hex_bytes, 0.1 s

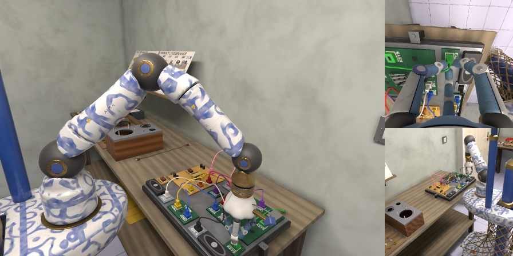R 139 495 493, -1 100 2, -98 -1 -17, 12, tips 0 -12 147, 16 9 147, -10 6 146. Base. Camera 588, 1 33 95, 100 -2 0

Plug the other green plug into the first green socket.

800800800800800800E4E80080080081380F7F9800800800800800800
